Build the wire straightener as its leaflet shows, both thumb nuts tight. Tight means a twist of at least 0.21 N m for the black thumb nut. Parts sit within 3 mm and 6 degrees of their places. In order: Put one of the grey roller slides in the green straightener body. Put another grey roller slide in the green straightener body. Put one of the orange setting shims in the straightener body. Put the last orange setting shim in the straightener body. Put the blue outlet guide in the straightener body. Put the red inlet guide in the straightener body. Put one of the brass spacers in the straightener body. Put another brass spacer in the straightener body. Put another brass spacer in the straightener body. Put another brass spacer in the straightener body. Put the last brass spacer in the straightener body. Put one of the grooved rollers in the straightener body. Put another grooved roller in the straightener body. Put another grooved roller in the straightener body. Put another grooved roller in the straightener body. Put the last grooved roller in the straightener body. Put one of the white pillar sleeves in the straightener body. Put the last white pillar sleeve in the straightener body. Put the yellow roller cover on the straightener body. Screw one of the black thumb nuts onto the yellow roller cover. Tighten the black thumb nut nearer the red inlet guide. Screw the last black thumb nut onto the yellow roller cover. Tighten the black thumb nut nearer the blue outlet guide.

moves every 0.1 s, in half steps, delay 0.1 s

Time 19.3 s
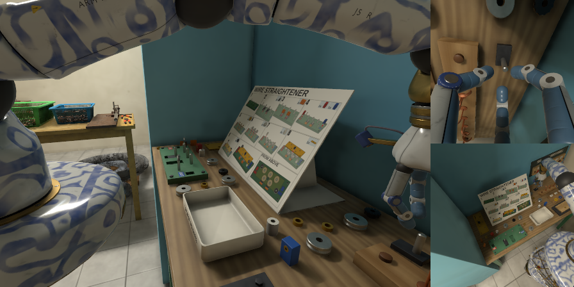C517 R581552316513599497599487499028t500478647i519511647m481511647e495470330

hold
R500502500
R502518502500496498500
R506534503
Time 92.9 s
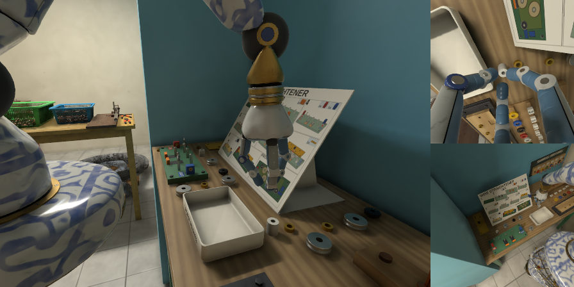C517 R522546340504600499586496449015t500485647i513507646m487508647e456431343

R493494505
hold
hold
Rt500499500m499500500
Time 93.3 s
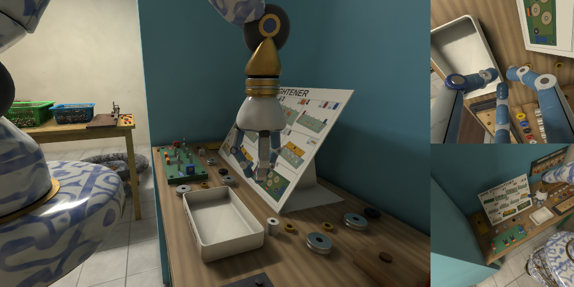C517 R520544341500600500586500449015t500485647i513507646m487508647e456431343

Rt500490503i508505503m491505503
Rt500469507i527516507m473515506
Rt500448503i545526503m455526503
Rt500448497i548528497m452527497
Rt500464494i534520494m466520494
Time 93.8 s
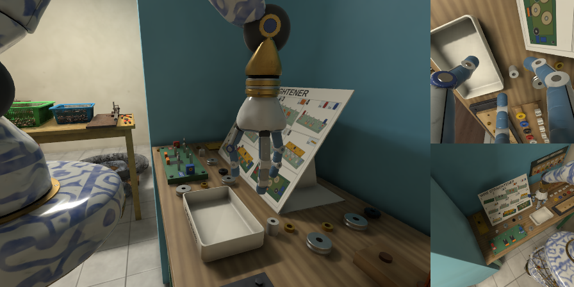C517 R520544341500600500586500449110t500435652i553531652m446531652e456431343

Rt500482495
hold
Rt500497499i502501499
R498500502t500506500i498499499m502499499
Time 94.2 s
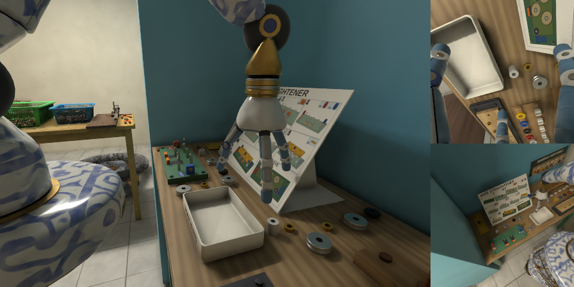C517 R520544341500600500586500449142t500417647i571541647m429541647e456431343

R487502518500494500500t500514500i493496499m507496499
R474502538500486500500i491494499m509494499
R456504564500478500500t500509499i491495499m509494499
R440506584500470500500t500506500i490494500m510494500
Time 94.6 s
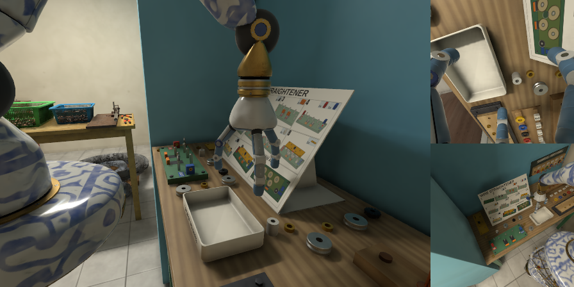C517 R514545349500600500591500458123t500432647i561535647m439535646e452430344

R433506595500462500500t500505500i490494500m511494500
R431508594500456502500t500505500i489494500m511494500
R430508596500452502500t500505500i490494500m511494500
R430506596502452500500t500506500i489494500m511494500
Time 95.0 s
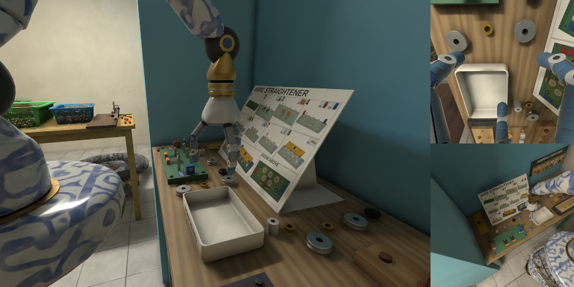C517 R499547370500600499599500489100t500438647i549528647m452528646e444428348

R430506596502450500500t500508500i489494500m511494499
R432506597502446500500t500509500i490494496m510494495
R432506597502446502500t500509500i490494492m510494491
R431508594500446502500t500509500i489494487m511493488
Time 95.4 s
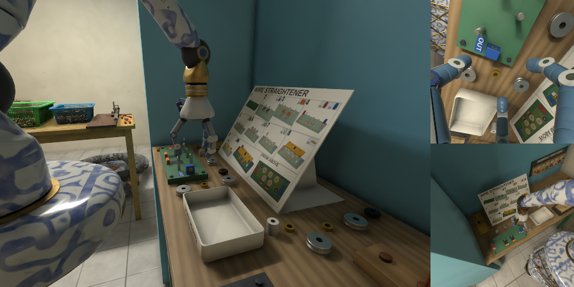C517 R484548391500600499596500529072t500449647i535520643m466520642e439429353

R430506596500444500500t500509498i490494490m510494491e478516537
R430506596502444500500t500511493i490495494m510494495e478518539
R431506594502446500500t500512489i492495498m508496498
R431508594502448500500t500512488i495497499m505497499
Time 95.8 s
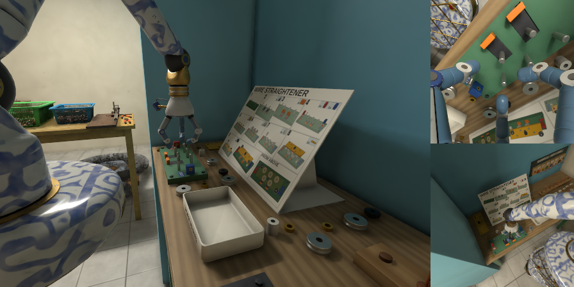C517 R468550412500600499575500567044t500463640i523514633m478513633e434433362

R430508596502448500500t500511493i497498500
R432506597502450500500t500508497
R431506594502454500500t500506499
R431508594502458500500t500502500
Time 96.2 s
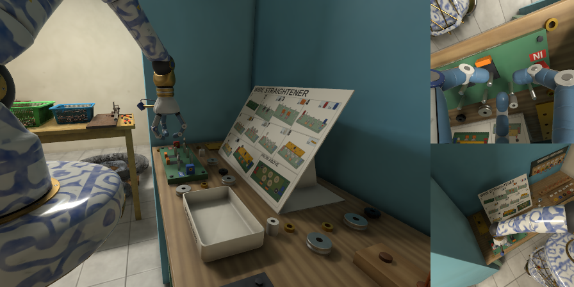C517 R455551431500600499548501588033t500473633i520512633m480512633e432438369

R435508589502464500500t500494501i497498498m503498498
R443512578502468500500t500502500i500500499m501500500
R464524549502478500500m500500501
R486532522502486500500i501501501m499501501
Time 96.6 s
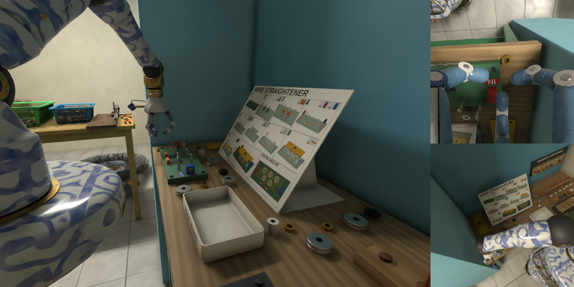C517 R441555450500600499522501598030t500475633i519511632m481511632e428450381

R497522506
hold
hold
hold
